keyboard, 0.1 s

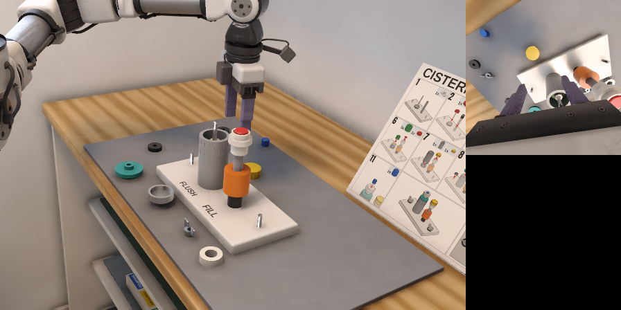R 39 440 977, 0 100 0, 34 0 -94, 70. Base. Camera 595, 3 47 88, 100 -7 0

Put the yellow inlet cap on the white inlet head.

> d10 f17 w9 e1 x8
